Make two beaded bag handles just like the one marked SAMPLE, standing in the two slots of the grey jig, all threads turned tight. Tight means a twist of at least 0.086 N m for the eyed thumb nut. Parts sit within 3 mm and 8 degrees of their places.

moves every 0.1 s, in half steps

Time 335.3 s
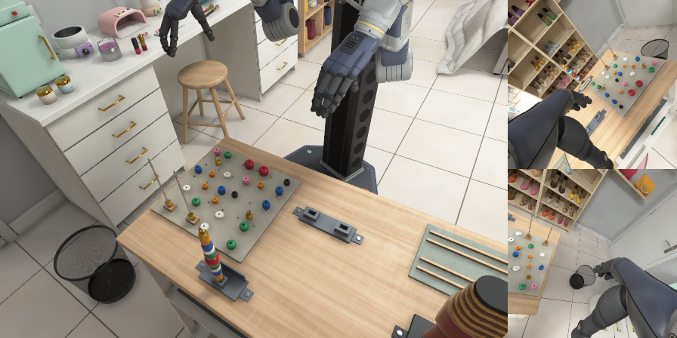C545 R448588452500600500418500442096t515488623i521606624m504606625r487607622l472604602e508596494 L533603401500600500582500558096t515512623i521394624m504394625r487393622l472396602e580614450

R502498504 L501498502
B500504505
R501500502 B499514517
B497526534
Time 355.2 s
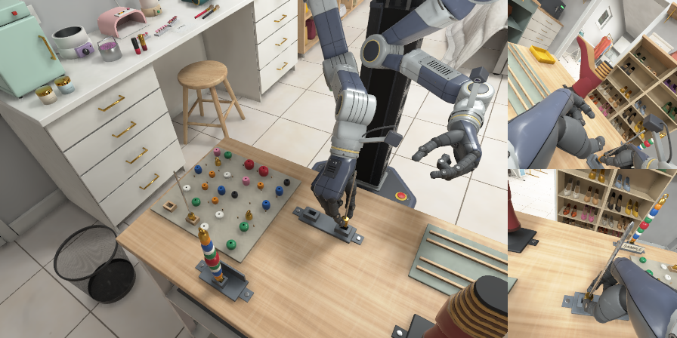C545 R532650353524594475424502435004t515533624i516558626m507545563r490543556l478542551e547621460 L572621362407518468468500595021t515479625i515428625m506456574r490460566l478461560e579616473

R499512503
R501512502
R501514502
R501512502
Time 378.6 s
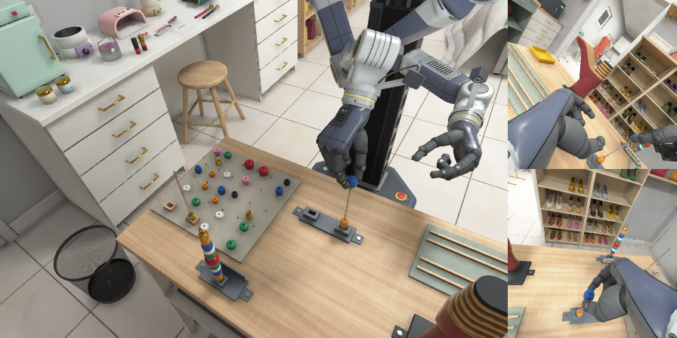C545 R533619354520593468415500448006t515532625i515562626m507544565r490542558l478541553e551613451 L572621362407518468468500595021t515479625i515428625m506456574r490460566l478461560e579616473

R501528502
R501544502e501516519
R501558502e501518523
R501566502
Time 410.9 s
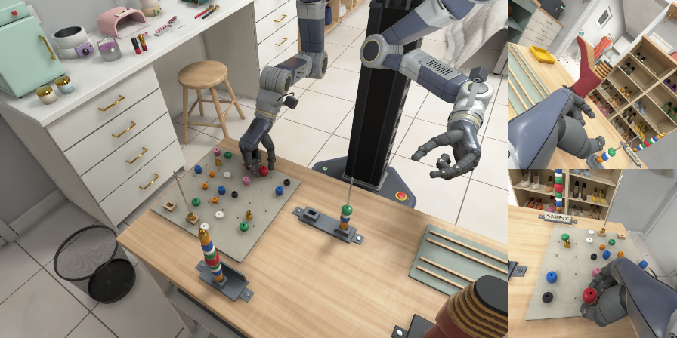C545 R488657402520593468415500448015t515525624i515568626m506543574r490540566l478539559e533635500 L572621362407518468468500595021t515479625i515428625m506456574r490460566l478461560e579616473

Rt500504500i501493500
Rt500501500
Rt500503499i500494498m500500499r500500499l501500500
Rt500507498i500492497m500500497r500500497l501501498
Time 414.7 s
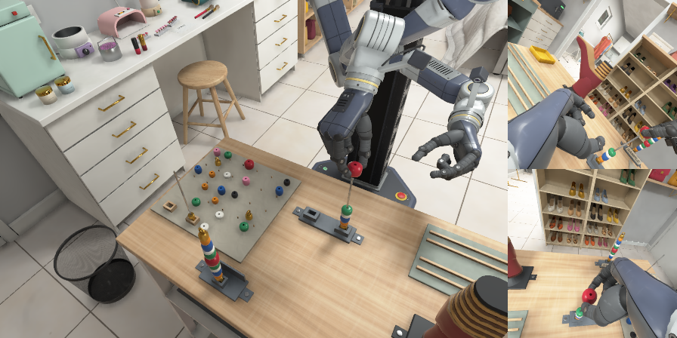C545 R533611354520593468415500447012t515527624i515563625m506545565r490542557l479541552e550611447 L572621362407518468468500595021t515479625i515428625m506456574r490460566l478461560e579616473

R500502500
R501506497
R500506500
R499506503
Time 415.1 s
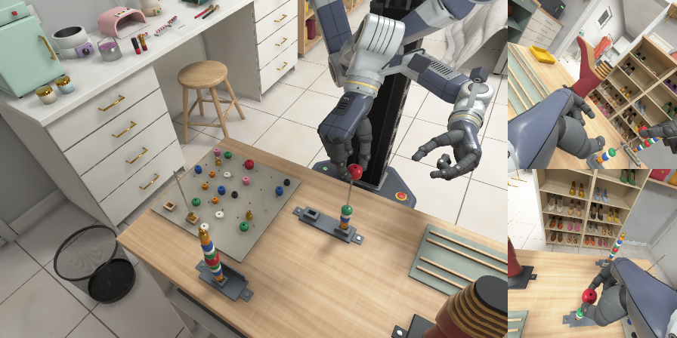C545 R533612353520593468415500447012t515527624i515563625m506545565r490542557l479541552e549611448 L572621362407518468468500595021t515479625i515428625m506456574r490460566l478461560e579616473

R501508502e506500504
R501512502
R501518502
R499524503
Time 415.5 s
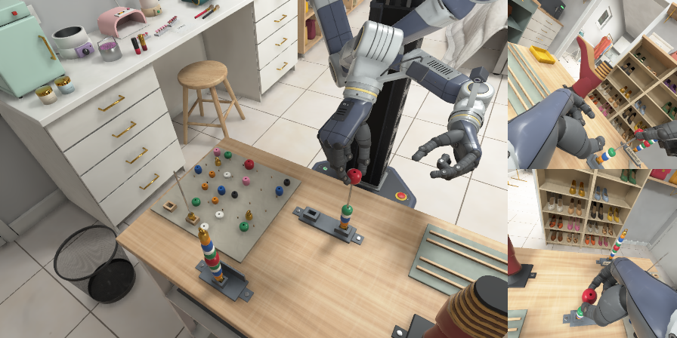C545 R533616353520593468415500447012t515527624i515563625m506545565r490542557l479541552e550612449 L572621362407518468468500595021t515479625i515428625m506456574r490460566l478461560e579616473

R499524503
R502520504
R502512504
hold
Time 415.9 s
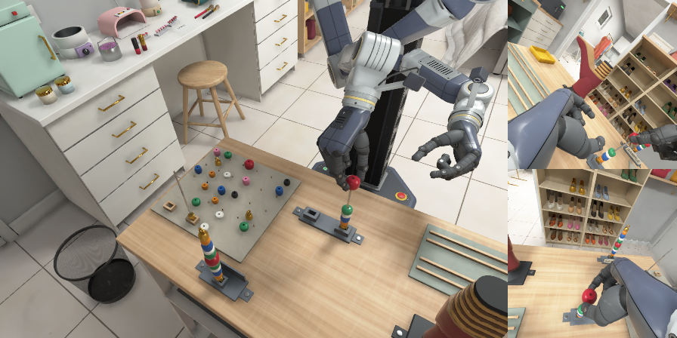C545 R533619353520593468415500447012t515527624i515563625m506545565r490542557l479541552e549614451 L572621362407518468468500595021t515479625i515428625m506456574r490460566l478461560e579616473

hold
R501516502
R501534502
R499552503
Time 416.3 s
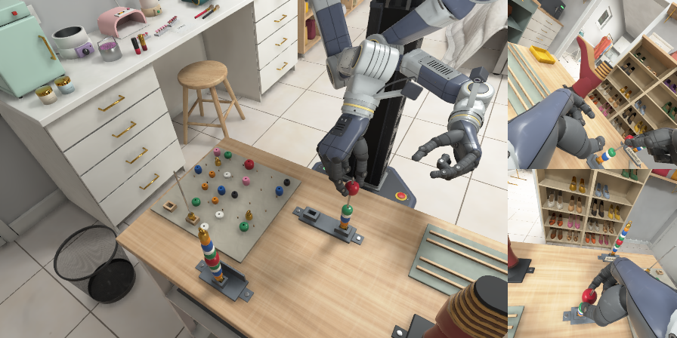C545 R533625353520593468415500447012t515527624i515563625m506545565r490542557l479541552e549615452 L572621362407518468468500595021t515479625i515428625m506456574r490460566l478461560e579616473

R499562503
R499554503
R501534502t501506499i501494499
R501516502t500502500i500498500
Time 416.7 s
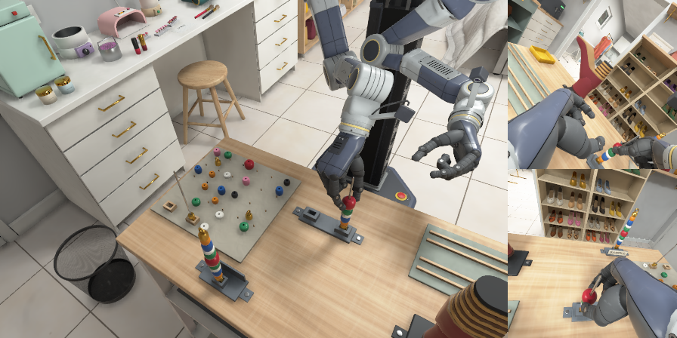C545 R533635353520593468415500447013t515527624i515564626m506545565r490542557l479541552e547619457 L572621362407518468468500595021t515479625i515428625m506456574r490460566l478461560e579616473

Rt500499500i500501500
Rt500498500i500502500
Rt500497500i500503500
Rt500496500i500504500
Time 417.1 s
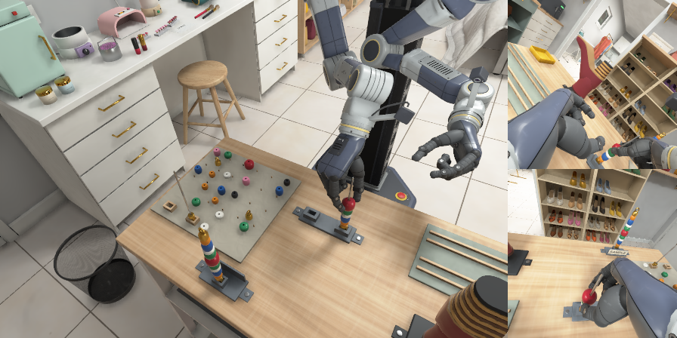C545 R533635353520593468415500447017t515524624i515566626m506545565r490542557l479541552e547619457 L572621362407518468468500595021t515479625i515428625m506456574r490460566l478461560e579616473

Rt500495500i500508500m500500502r500500503l500498502
Rt500497500m500497505r500499504l500499505
Rm500499507r500499503l500499505
Rm500500506r500500502
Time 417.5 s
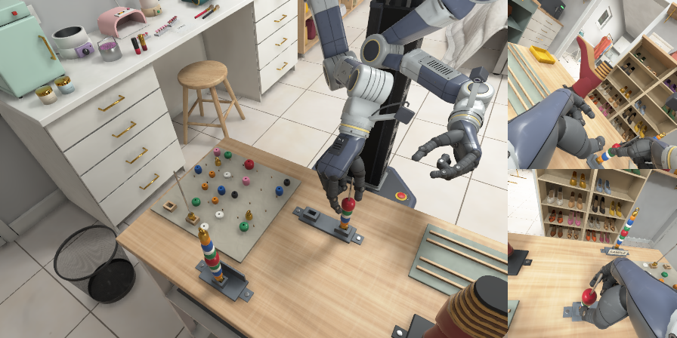C545 R533635353520593468415500447023t515520624i515574626m506543571r490541561l478539557e547619457 L572621362407518468468500595021t515479625i515428625m506456574r490460566l478461560e579616473

Rm500501504r500500502l501499502
Rm500500503l501500502
Rr500500502
Rr500500502l500500501
Rr500500502l500500501
hold
Rr500499501
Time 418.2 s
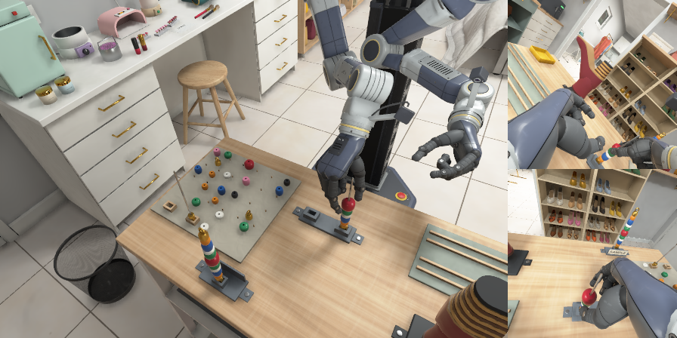C545 R533635353520593468415500447023t515520624i515574626m506543574r490541565l479539560e547619457 L572621362407518468468500595021t515479625i515428625m506456574r490460566l478461560e579616473

R498498505r500499501
R489490522
R476484538i500497499
R453484545t500505500i500493499m500500499r500500499l500500499
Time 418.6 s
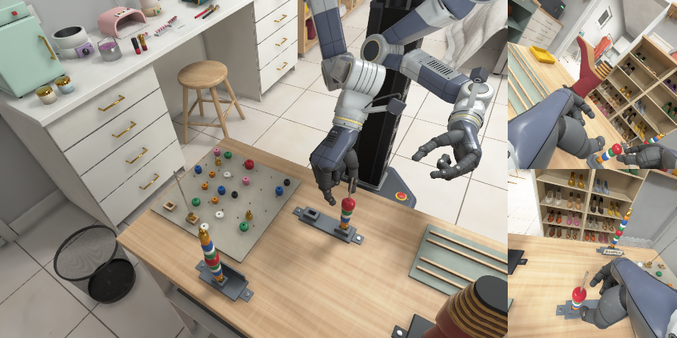C545 R529633358520593468415499447022t515520624i515572625m506543574r490540566l479539560e547621459 L572621362407518468468500595021t515479625i515428625m506456574r490460566l478461560e579616473

R433492547t500502500i500499500m500501500r499500500l501500500
R414502539500498500500t500504500i500497500m500500499l500500499
R404510530t500499500i500502500m500500501r500500501l500500501
R403512527500496500500
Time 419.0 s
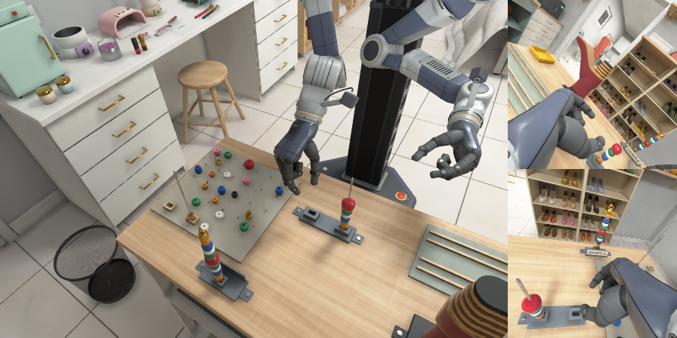C545 R509634366520593468416500446019t515523624i515570625m507543574r490540566l479539559e541625463 L572621362407518468468500595021t515479625i515428625m506456574r490460566l478461560e579616473

R403512527
R402512525500498500500
R402514525500498500500e475498491
R403514527500496500500
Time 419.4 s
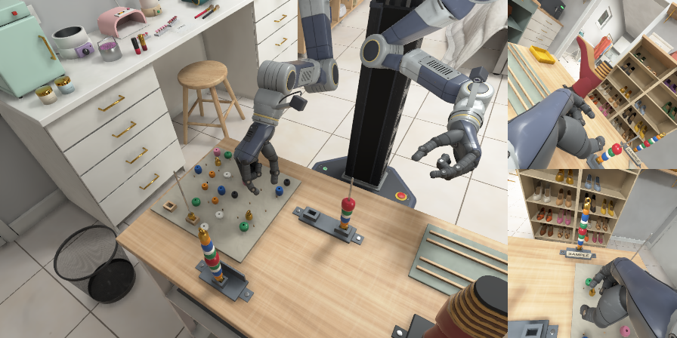C545 R487638371521593469417500444020t515522624i515572625m506543575r490540566l479539560e534625463 L572621362407518468468500595021t515479625i515428625m506456574r490460566l478461560e579616473

R403512527
R403512527500498500500
R402512525
R403512527498498501500
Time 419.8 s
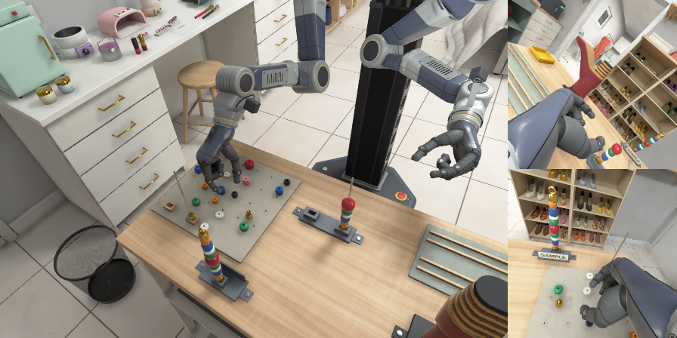C545 R465641376522593470418501442020t515522624i515572625m506543575r490540566l479539560e526623460 L572621362407518468468500595021t515479625i515428625m506456574r490460566l478461560e579616473

R405512526499496503500
R407518525
R416524521500498500500
R448532515
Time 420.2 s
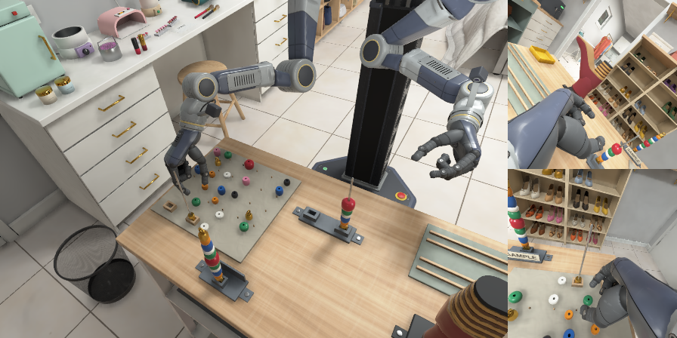C545 R445646380523593470420501440020t515522624i515572625m506543575r490540566l479539560e515620456 L572621362407518468468500595021t515479625i515428625m506456574r490460566l478461560e579616474

R481534508
R499522503
hold
hold
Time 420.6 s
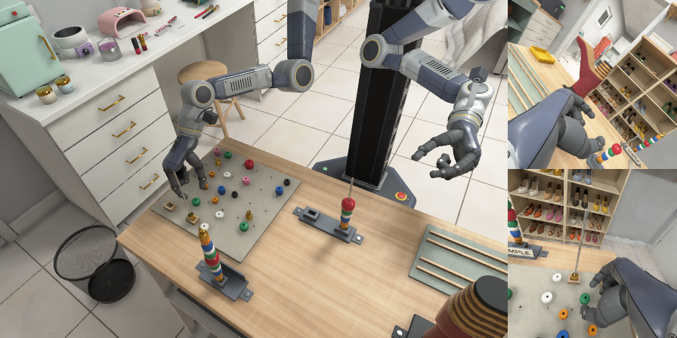C545 R444650381523593470420500440020t515522624i515572625m506543575r490540566l479539560e514620457 L572621362407518468468500595021t515479625i515428625m506456574r490460566l478461560e579616474

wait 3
R503498501
R504498500
hold
hold
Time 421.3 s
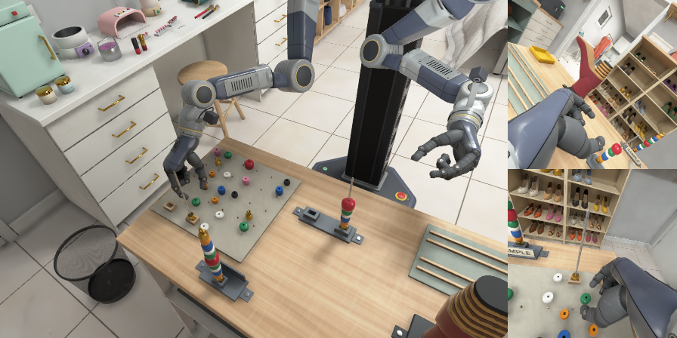C545 R444650381522593470420500440020t515522624i515572625m506543575r490540566l479539560e514620457 L572621362407518468468500595021t515479625i515428625m506456574r490460566l478461560e579616474

hold
R498514496
R499530492
R500534494
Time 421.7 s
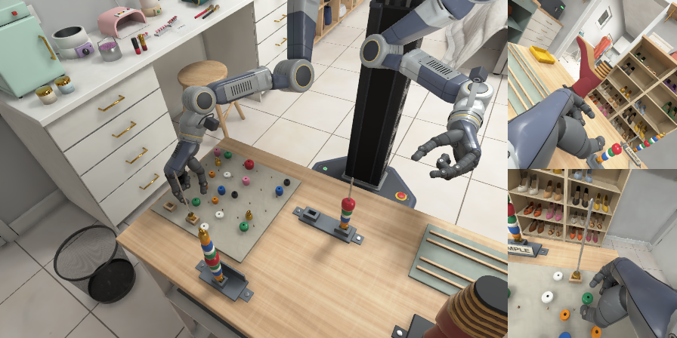C545 R444654379523593470420500440020t515522624i515572625m506543575r490540566l479539560e514620457 L572621362407518468468500595021t515479625i515428625m506456574r490460566l478461560e579616474

R500530500
R501516502
hold
R503498501
Rt500504500i500496500
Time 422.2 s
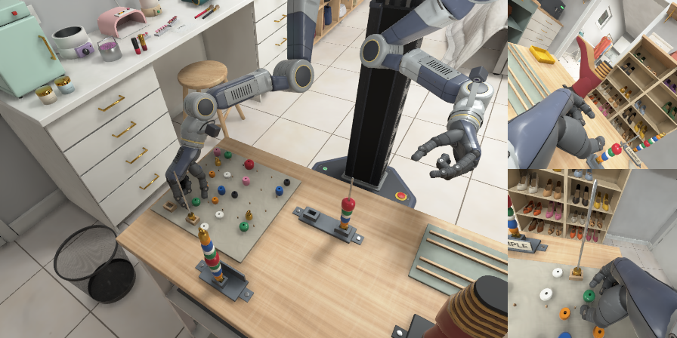C545 R444657379523593470420500440020t515522624i515572625m506543575r490540566l479539560e514620458 L572621362407518468468500595021t515479625i515428625m506456574r490460566l478461560e579616474

Rt500505500
Ri500496500
Rt500504500i500496500
Rt500504500i500496500
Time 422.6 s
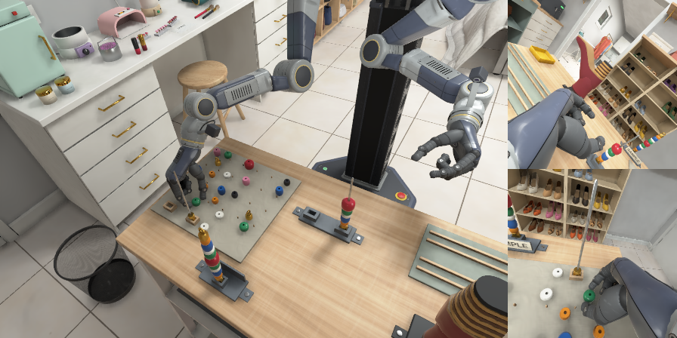C545 R444657379522593470420500440012t515528624i516566625m507543575r490540566l479539560e514620458 L572621362407518468468500595021t515479625i515428625m506456574r490460566l478461560e579616474

Rt500504500i500496500
Rt500504500i500495500
Rt500504500i500495500
Rt500502499i500497499m500500499r500500499l500500499
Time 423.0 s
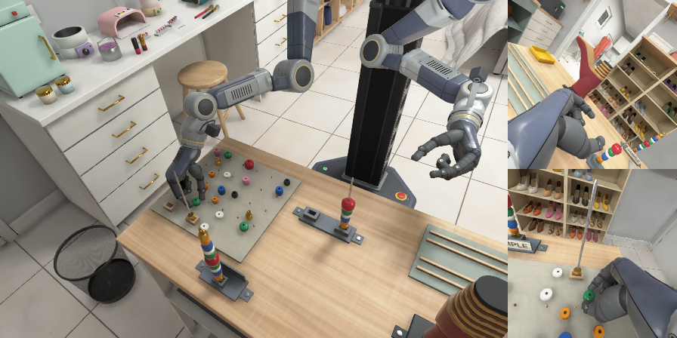C545 R444657379522593470420500440008t515530625i515563626m507543575r490540566l479539560e514620458 L572621362407518468468500595021t515479625i515428625m506456574r490460566l478461560e579616474

Rt501506498i501494498m500500497r500500497l500500497
Rl501500497
Rt501508498i501493498m500500497r500500497
Rt500508498m500500497r500500497l501501497
Rm500500497r500500497
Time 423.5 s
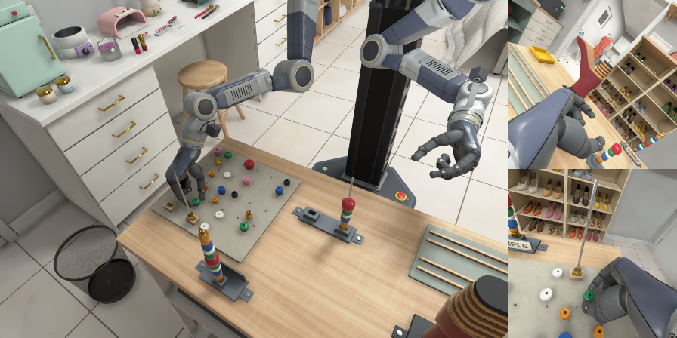C545 R444657379522593470420500440007t515531624i516563625m507544571r490540562l479539556e514620458 L572621362407518468468500595021t515479625i515428625m506456574r490460566l478461560e579616474

Rm500500497r500500497l500500498
R501494502m500500497r500501497l500500498
R501476502
R504452500m500500497l500501499
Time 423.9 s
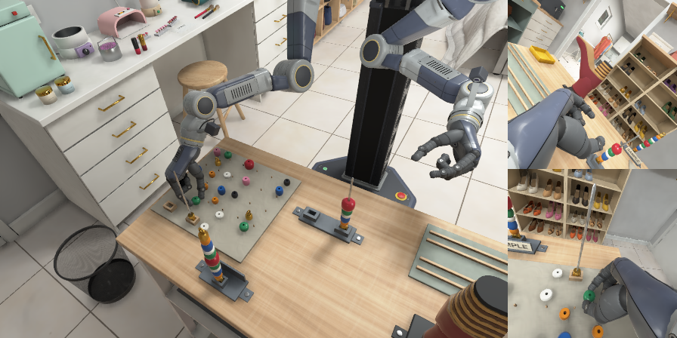C545 R444655380522593470420500440007t515531624i516563625m507544567r490541559l479540553e514620458 L572621362407518468468500595021t515479625i515428625m506456574r490460566l478461560e579616474

R524430495e513492484
R546420490500502500500t501508498m500501498r499501499l500501499
R569432485
R588450482500502500500
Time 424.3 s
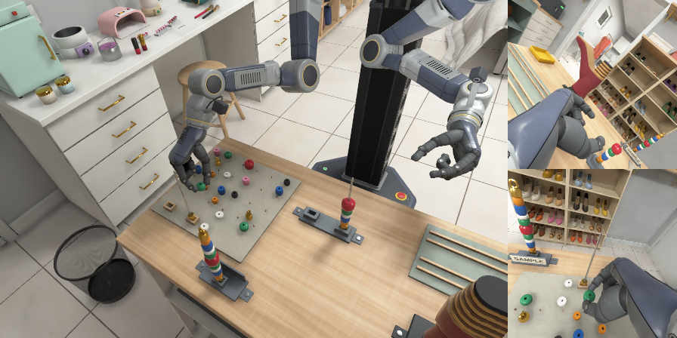C545 R453640377522593470419500441008t515531624i516563625m507544564r490541558l478541552e519620456 L572621362407518468468500595021t515479625i515428625m506456574r490460566l478461560e579616474

R595458479500502500500
R597460478500502500500
R597460478500502500500
R595462479502502499500
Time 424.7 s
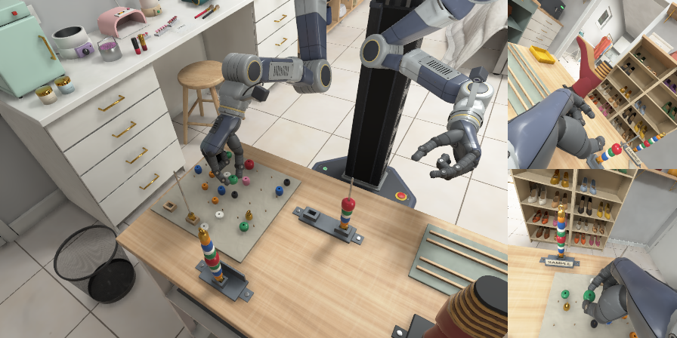C545 R474631373521593469418499443008t515531624i516563625m507545564r490542558l478541552e528622457 L572621362407518468468500595021t515479625i515428625m506456574r490460566l478461560e579616474

R595460479502502499500
R595458479499504498500
R596460481
R596460481500502500500e539486484
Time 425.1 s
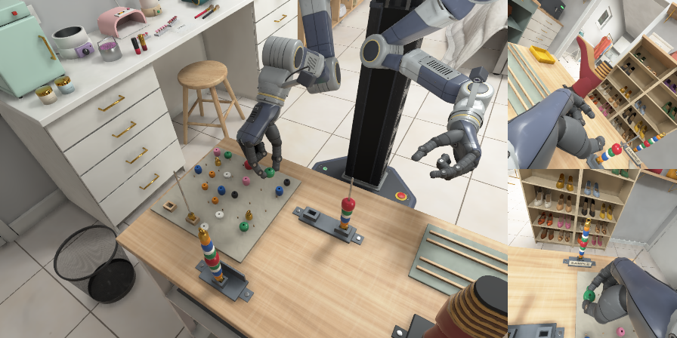C545 R496623368521593468416500445008t515531624i516563625m507545564r490542558l478541552e535621456 L572621362407518468468500595021t515479625i515428625m506456574r490460566l478461560e579616474

R595460479
R595460479502502499500
R595460479
R592462478500502500500
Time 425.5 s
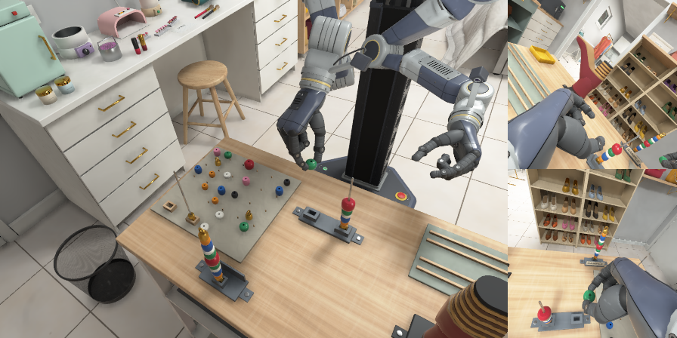C545 R517614363520593469416500447008t515531624i516563625m507545564r490542558l478541552e544617452 L572621362407518468468500595021t515479625i515428625m506456574r490460566l478461560e579616474

R579474472
R562486466500502500500
R543496463
R526504468
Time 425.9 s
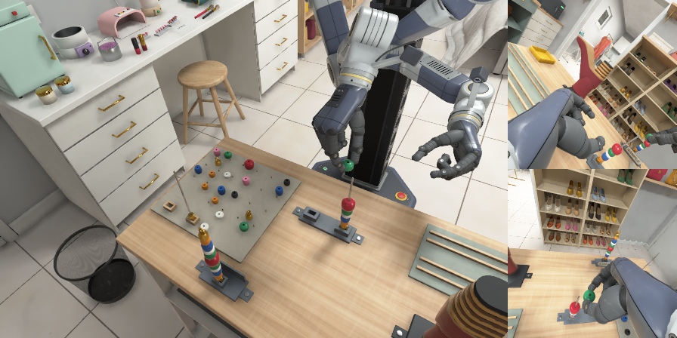C545 R531610356519593468415500448008t515531624i516563625m507545564r490542558l478541552e549611448 L572621362407518468468500595021t515479625i515428625m506456574r490460566l478461560e579616474

R512504482
hold
hold
hold
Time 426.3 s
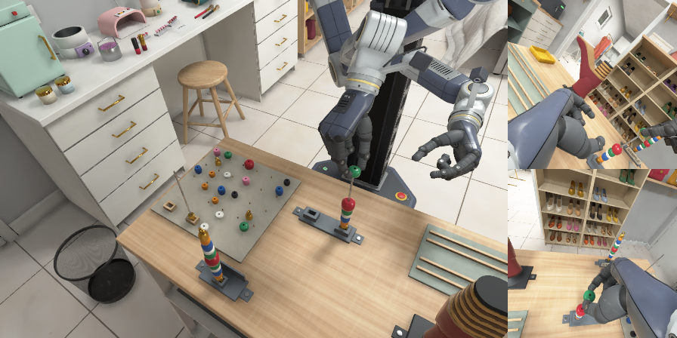C545 R533611353519593468415500448008t515531624i516563625m507545564r490542558l478541552e549610447 L572621362407518468468500595021t515479625i515428625m506456574r490460566l478461560e579616473

R501498502t502508498r500501499
hold
R501500502
R501504502
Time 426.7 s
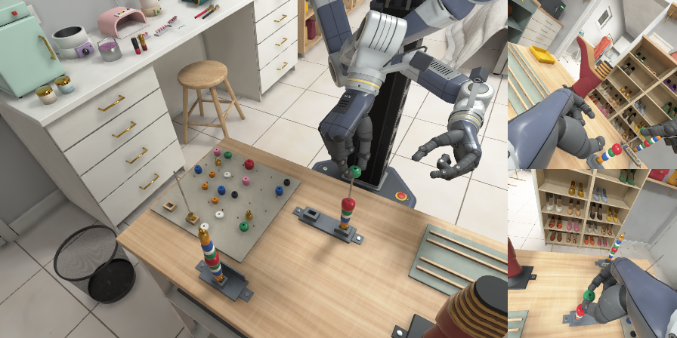C545 R533611353519593468415500448008t515531624i516563625m507545564r490542557l478541552e549610447 L572621362407518468468500595021t515479625i515428625m506456574r490460566l478461560e579616473

R501506502
R501506502
R501508502
R499510503
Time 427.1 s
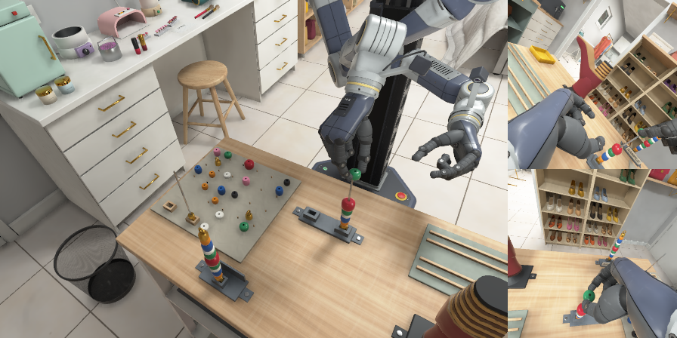C545 R533613353519593468415500448008t516531624i516563625m507545564r490542557l478541552e549611448 L572621362407518468468500595021t515479625i515428625m506456574r490460566l478461560e579616473

R499512503
R499514503
R501516502
R501516502
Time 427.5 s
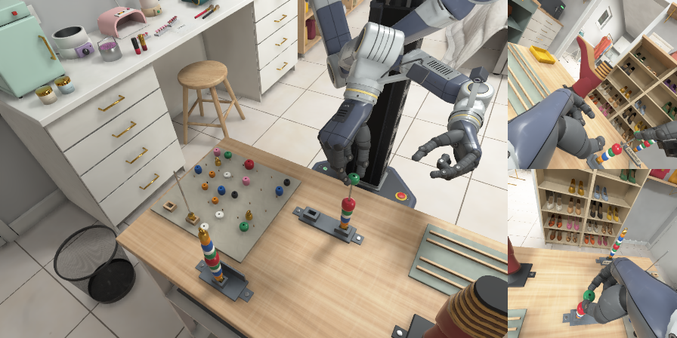C545 R533616353519593468415500448008t516531624i516563625m507545564r490542557l478541552e549613449 L572621362407518468468500595021t515479625i515428625m506456574r490460566l478461560e579616473

R501512502
hold
hold
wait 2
R500498504
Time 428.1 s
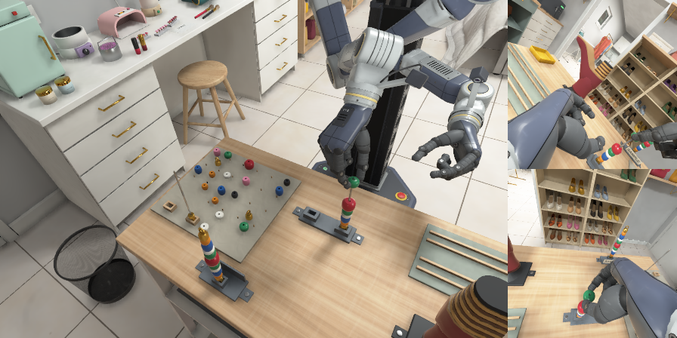C545 R533618353519593468415500448008t516531624i516563625m507545564r490542557l478541552e549613450 L572621362407518468468500595021t515479625i515428625m506456574r490460566l478461560e579616473

hold
R499498503
R499498503
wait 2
R501512502
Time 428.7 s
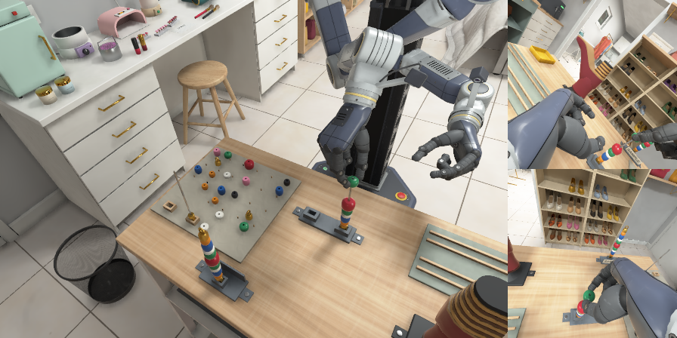C545 R533618353519593468415500448008t516531624i516563625m507545564r490542557l478541552e549613450 L572621362407518468468500595021t515479625i515428625m506456574r490460566l478461560e579616473

R501526502
R499540503
R499544503
R499538503
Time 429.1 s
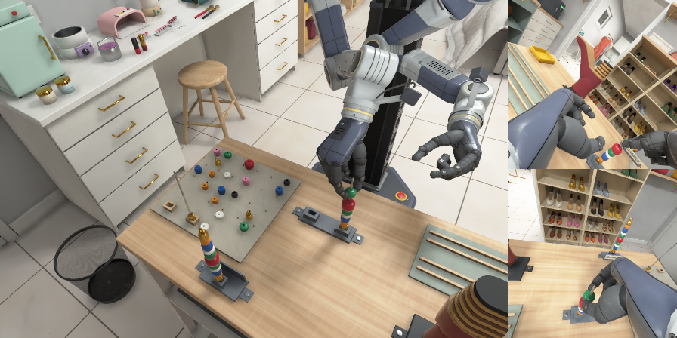C545 R533627353519593468415500448008t516531624i516563625m507545564r490542557l478541552e548616453 L572621362407518468468500595021t515479625i515428625m506456574r490460566l478461560e579616473

R501524502t500506499i500495499
R502512504t500502500i500498500
Rt500499500i500501500
Rt500498500i500502500
